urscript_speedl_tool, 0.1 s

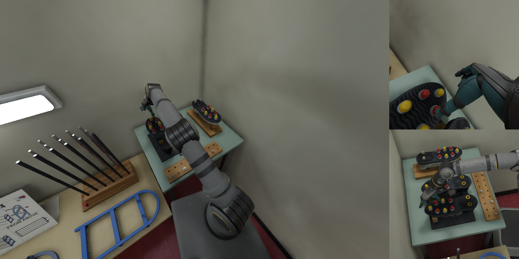R -271 513 590, 0 100 0, -72 0 70, 60, tips 12 -10 103, 13 88 104, 5 37 66. Base. Camera 1489, 0 75 66, 100 0 0

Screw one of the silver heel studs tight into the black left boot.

speedl(in_tool([0.000, 0.000, 0.000, 0.00, 0.00, 0.00]), a=5)
rq_move(62)
set_thumb([0.000, 0.000, 0.000])
set_index([0.000, 0.000, 0.000])
set_middle([0.000, 0.000, 0.000])
set_base([0.000, 0.000, 0.00])
